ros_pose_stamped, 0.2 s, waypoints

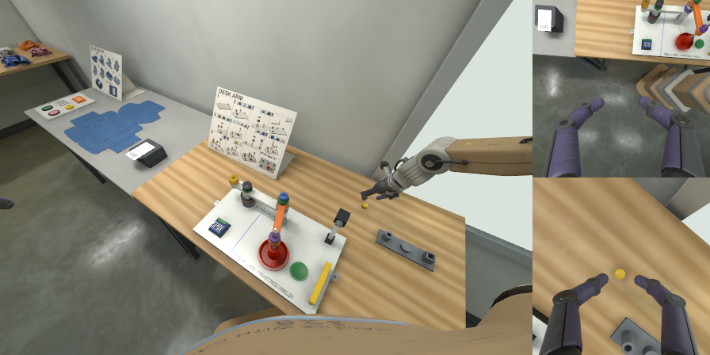R 423 -503 890, 29 -5 -96, -18 -98 0, 38, tips 0 -27 146, 0 27 146. L 357 356 1258, 23 -19 -95, -64 -77 0, 50, tips 0 34 146, 0 -33 147. Base. Head -13 49. Camera 92 -17 1498, 64 -15 -75, -22 -98 0
right_pose: {position: {x: 0.4234, y: -0.5031, z: 0.8900}, orientation: {x: 0.985, y: -0.087, z: 0.149, w: 0.014}}
right_gripper: {position: 0.0377}
right_thumb: {thumb_x: 0.0000, thumb_y: -0.0271, thumb_z: 0.1463}
right_index: {index_x: 0.0000, index_y: 0.0272, index_z: 0.1464}
left_pose: {position: {x: 0.3575, y: 0.3562, z: 1.2581}, orientation: {x: 0.930, y: -0.335, z: 0.142, w: 0.051}}
left_gripper: {position: 0.0500}
left_thumb: {thumb_x: 0.0000, thumb_y: 0.0336, thumb_z: 0.1460}
left_index: {index_x: 0.0000, index_y: -0.0330, index_z: 0.1467}
base: {forward: 0.0000, left: 0.0000, turn_left: 0.000}
head: {pan: -0.222, tilt: 0.849}

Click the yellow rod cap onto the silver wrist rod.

right_pose: {position: {x: 0.4236, y: -0.5017, z: 0.8901}, orientation: {x: 0.985, y: -0.087, z: 0.149, w: 0.013}}
right_gripper: {position: 0.0378}
right_thumb: {thumb_x: 0.0000, thumb_y: -0.0272, thumb_z: 0.1462}
left_pose: {position: {x: 0.3572, y: 0.3564, z: 1.2581}, orientation: {x: 0.930, y: -0.334, z: 0.143, w: 0.052}}
left_gripper: {position: 0.0499}
left_thumb: {thumb_x: 0.0000, thumb_y: 0.0343, thumb_z: 0.1460}
left_index: {index_x: 0.0000, index_y: -0.0328, index_z: 0.1468}
base: {forward: 0.0006, left: 0.0003, turn_left: 0.001}
head: {pan: -0.214, tilt: 0.847}
